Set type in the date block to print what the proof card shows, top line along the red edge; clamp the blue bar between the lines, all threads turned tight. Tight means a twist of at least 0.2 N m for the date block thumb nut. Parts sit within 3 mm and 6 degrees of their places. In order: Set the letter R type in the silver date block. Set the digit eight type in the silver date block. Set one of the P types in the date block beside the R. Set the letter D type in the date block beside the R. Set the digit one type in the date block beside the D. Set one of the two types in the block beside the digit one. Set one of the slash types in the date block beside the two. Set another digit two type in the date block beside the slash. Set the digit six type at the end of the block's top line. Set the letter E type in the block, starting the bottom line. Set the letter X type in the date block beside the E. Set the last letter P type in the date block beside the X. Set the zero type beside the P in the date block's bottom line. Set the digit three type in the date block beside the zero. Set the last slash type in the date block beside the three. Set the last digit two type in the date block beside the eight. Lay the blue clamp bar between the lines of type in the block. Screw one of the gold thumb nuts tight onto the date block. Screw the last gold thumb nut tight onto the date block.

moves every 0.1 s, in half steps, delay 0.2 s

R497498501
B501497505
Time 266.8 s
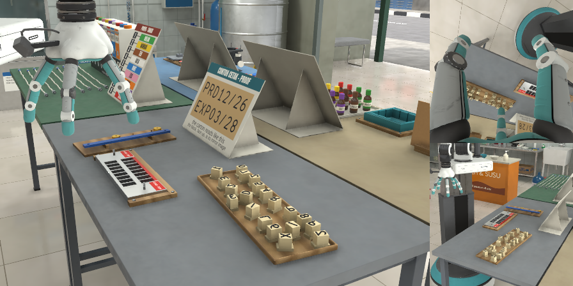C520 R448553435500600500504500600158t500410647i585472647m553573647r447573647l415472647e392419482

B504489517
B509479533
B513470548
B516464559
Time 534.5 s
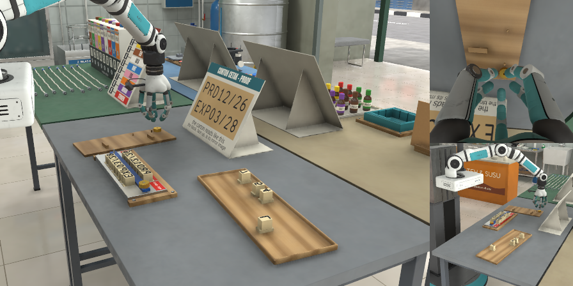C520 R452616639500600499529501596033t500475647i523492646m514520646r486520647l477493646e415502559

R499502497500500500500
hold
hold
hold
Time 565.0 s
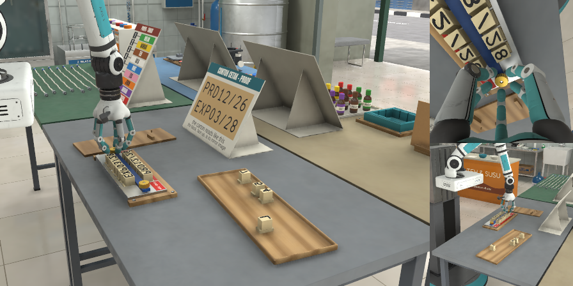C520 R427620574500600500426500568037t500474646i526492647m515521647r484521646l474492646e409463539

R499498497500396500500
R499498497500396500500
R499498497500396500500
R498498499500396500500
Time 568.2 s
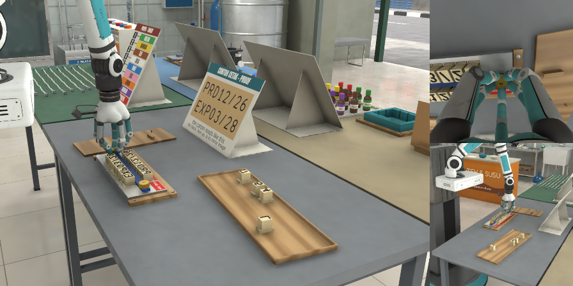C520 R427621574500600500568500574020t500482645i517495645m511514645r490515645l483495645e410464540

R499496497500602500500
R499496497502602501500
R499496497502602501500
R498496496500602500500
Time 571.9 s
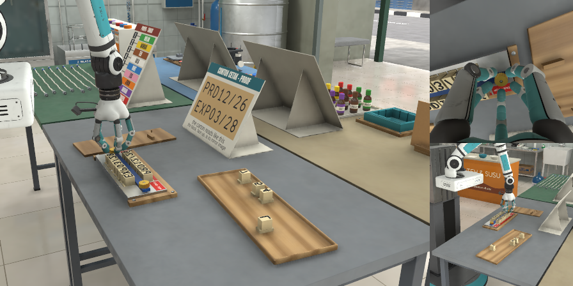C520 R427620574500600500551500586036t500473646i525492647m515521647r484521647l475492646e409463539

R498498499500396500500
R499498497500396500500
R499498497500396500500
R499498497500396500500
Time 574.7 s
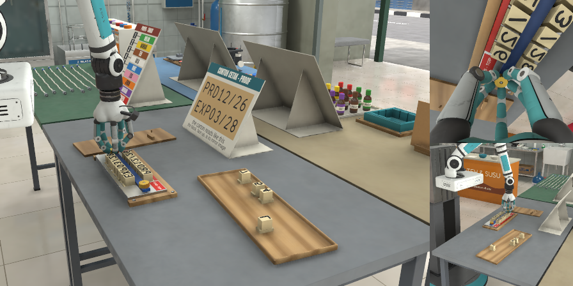C520 R427621574500600500402500521021t500481646i517493646m511515646r489515646l482494646e410464539

R499496497500604500500t500519488i474511481m483476480r516476480l526508481
R499496497500604500500t500520488i473511480m482475479r517475479l527509481
R499496497500604500500i473512480
R499496497500604500500t500520487i472512479m482475478l527510480
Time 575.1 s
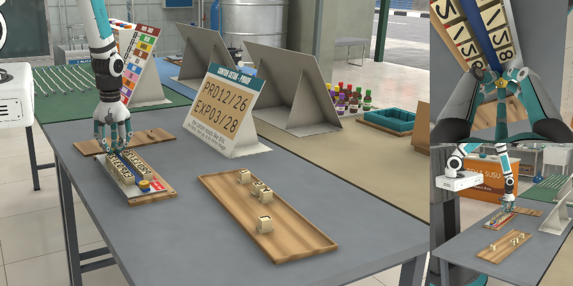C520 R427621574500600500446500584020t500482645i517493646m511515646r490515646l482494645e410464539

R499496497500604500500
R499496497500604500500
R499496497500604500500
R498496499500604500500m482474477r516474478
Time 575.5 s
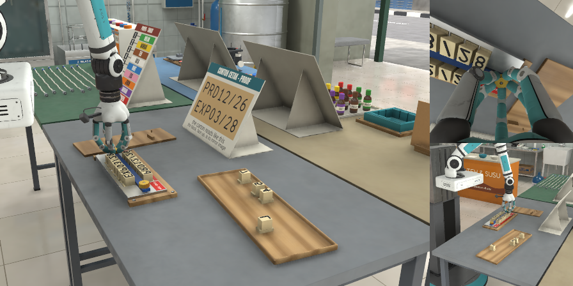C520 R427621574500600500521500598020t500482645i517493646m511515646r490515646l483494645e410464539

R498496499500604500500
R499496497500604500500i472513479l528509480
R499496497500594500500
R499496497500556500500
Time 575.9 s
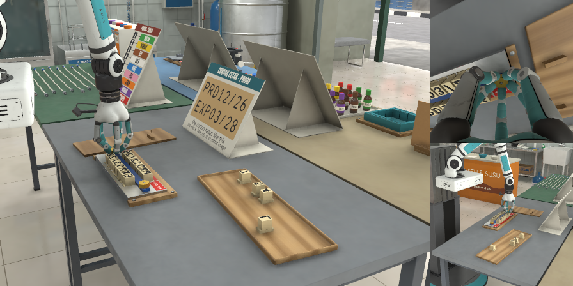C520 R427621574500600500584500554020t500482645i517493646m511514646r490515646l482494645e410464540

hold
R499496497500502500500t500518490i476513482m484477481r514476482l524509484
Rt500514493i481512487m487481486r511480487l519508488
R499496497500506500500t500517490i476513482m484477481r513477482l523509484
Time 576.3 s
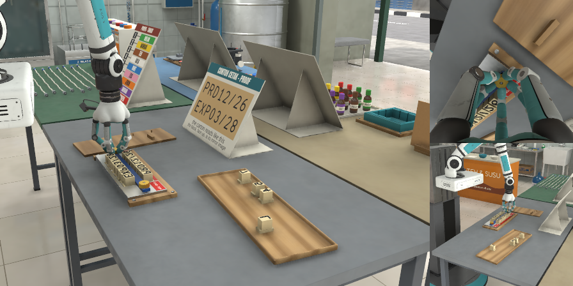C520 R427621574500600500597500522020t500482645i517493646m511514646r490515646l483494645e410464540

R499496497500528500500t500520488i473513480m483475479r515475480l526510482
R499496497500544500500t500518489i476513482m484477481r514477482l524509483
R498496496500530500500t500514492i482511487m488482486r511482487l519507488
R498496496500510500500t500513493i482511488m488482487l518506489
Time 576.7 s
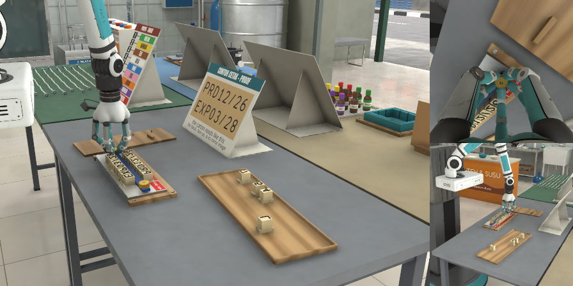C520 R427621574500600500600500509020t500482646i517494646m511515646r489515646l482494645e410464540

Rt500514492i481512487m487481486r511481487l519507488
Rt500516491i478513484m485478483r512478484l522508486
R499496497500506500500t500519488i474514480m483475479r515475480l526509482
R499496497500528500500
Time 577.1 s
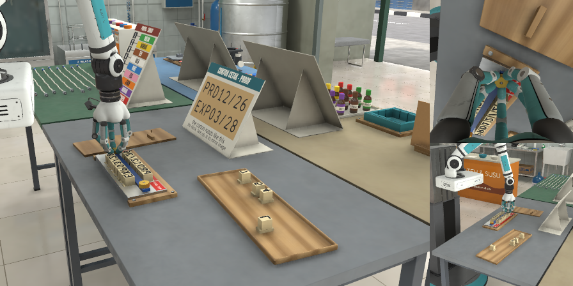C520 R427621574500600500600500500021t500482646i518494646m511515646r490515646l482494645e410464540

R499496497500544500500
R499496497501532498500
hold
hold
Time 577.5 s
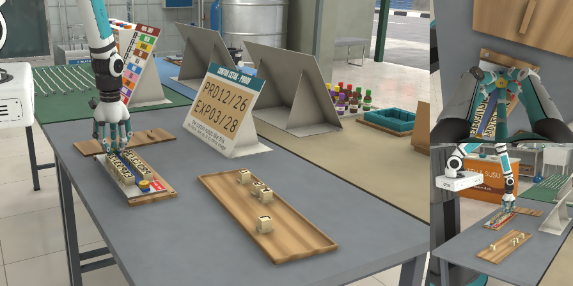C520 R427621574500600500597500478020t500482645i517494646m511514646r490515646l483494645e410464540

R499496497500504500500
R499496497500526500500i474515479m482475478r514474479
R499496497500544500500
R499496497500532500500
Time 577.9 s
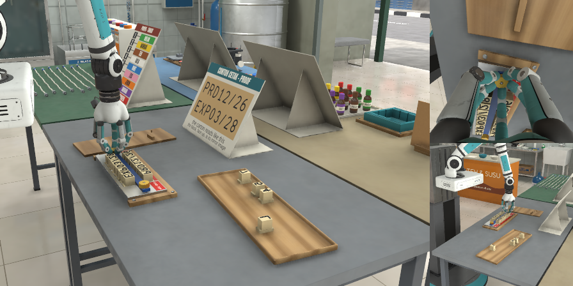C520 R427621574500600500596500474020t500482645i517494646m511514646r490515646l483494645e410464540

R499496497500512500500
hold
Rt500519488i473516479m481475478r513473479l527508481
R499496497500506500500
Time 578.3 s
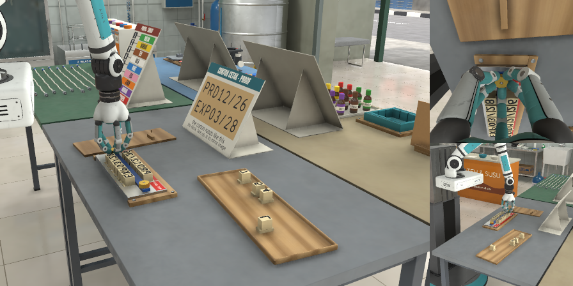C520 R427621574500600500590500456020t500482645i517494646m512514646r491515646l482495645e410464540

R499496497500526500500l527507481
R499496497500544500500m480476478
R499496497500534500500
R499496497500514500500
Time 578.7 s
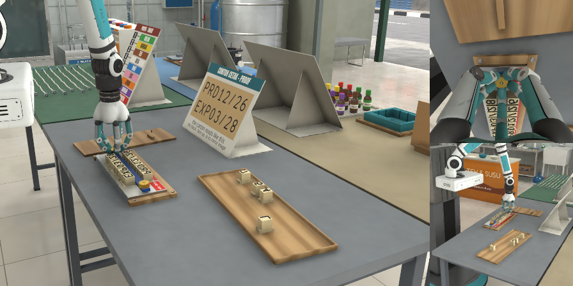C520 R427621574500600500584500445020t500482645i517494646m512514646r491515646l483495645e410464540

hold
hold
R498496499500526500500t501520487i472510479m478477477r511472479l527506481
R498496499500548500500
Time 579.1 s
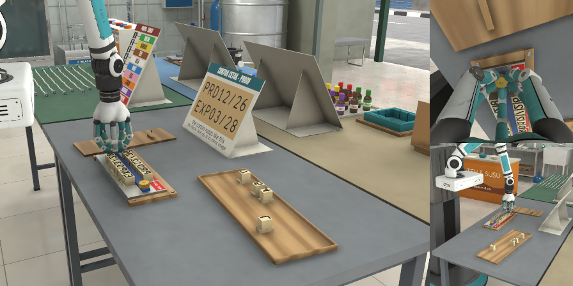C520 R427621574500600500578500437020t500482645i518498645m512513646r491516645l483495645e410464540

R498496499501536498500
R498494499501514498500
Rt501521487i471510478m477477477r511471478l529505480
hold
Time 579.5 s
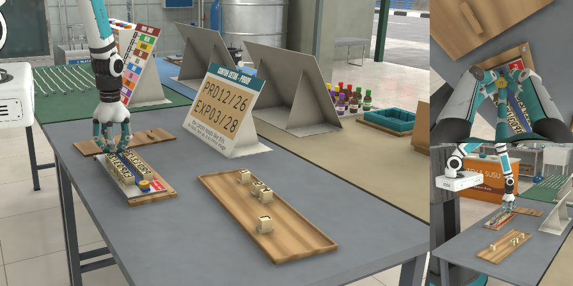C520 R427621574500600500562500422020t500482645i518497645m513513646r492516645l482496645e410464540

R499496497500506500500t501521486i470510478m476478476r511470478l529504480
R499496497500528500500
R498494499500546500500
R498494499500536500500
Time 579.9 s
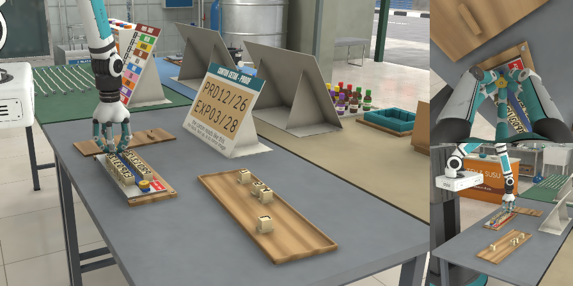C520 R427621574500600500556500417020t500481645i518497645m513513645r492516645l482496645e410464540

Rt501522486i470511477m474479476r510468477l531502479
Rt501522486r510467476l533500478
Rt501522486l534500477
Rt501523486i472513478m474481477r509467476l534499477
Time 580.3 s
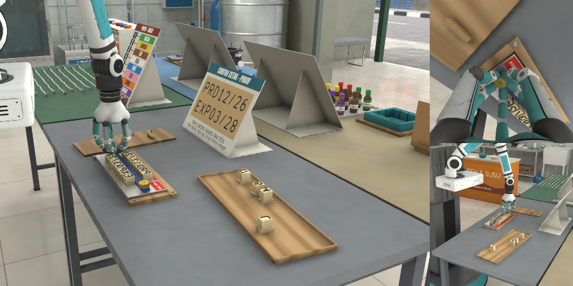C520 R427621574500600500542500409019t500482645i516494645m512511645r492516645l481497645e410464540

R498494496500506500500t501523486i473513478
R497494498500526500500t501523485m474482477r508466476l534498477
R497496498500546500500t501523485m473483478
R498494499501536498500t501523486i474515479m473484479r507466477l534496478
Rt501522486i475516479l534495478
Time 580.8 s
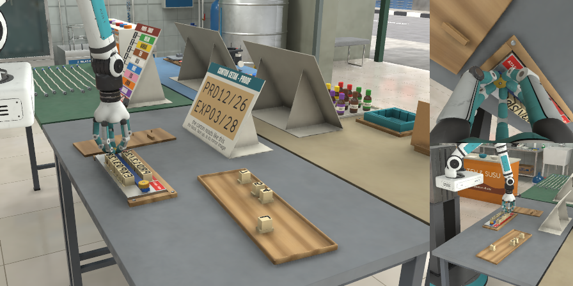C520 R427621574500600500523500403019t500481646i515492645m512510645r492516645l480498645e410464540

Rt501522486m472486480r507466477l534493478
Rt501522485i476518479r509468477l534492477
Rt501517490i480510486m478486484r511476483l528497483
R498494499500498500500t500506497i493505496m493495496r503491496l510499496
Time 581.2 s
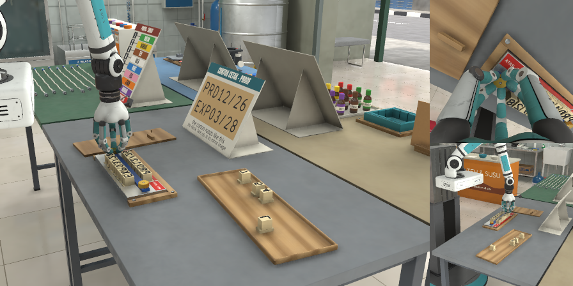C520 R427621574500600500522500402019t500481646i515493645m513510645r489514646l481498645e410464540

R498494499500492500500t500499500i500499500m500500499r501500500l500501500
R498494499500486500500m500501500r500501500l499500500
R499496497500474500500i500500499
R499494497502446501500t500499499i500500499m499500499r500500499l500499499
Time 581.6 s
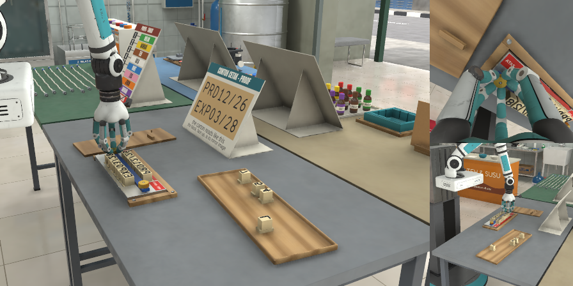C520 R427621574500600500528500404024t500479646i517492646m515511645r488516647l479498646e410464540

R499492497502416501500t500497499i502499499m501502499r499501499l498499499
R499494497501402498500t500496500i504499500m502503499r498503499l496499499
R497496498501400498500i504499500
R497498498500398500500i505500501m502506501r498504500l498497501
